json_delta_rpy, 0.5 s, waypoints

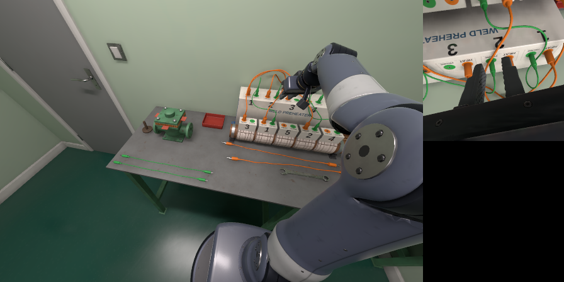R 595 -22 1145, 60 13 -79, -22 98 -1, 25. Base. Head 12 48. Camera 18 170 1453, 65 14 -74, 21 -98 0

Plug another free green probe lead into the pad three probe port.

{"arm": {"position": {"x": -143.3, "y": 98.2, "z": 32.0}, "rotation": {"roll": -5.4, "pitch": 23.9, "yaw": 23.2}}, "base": {"forward": 0.1, "left": 0.0, "turn_left": 0.0}}
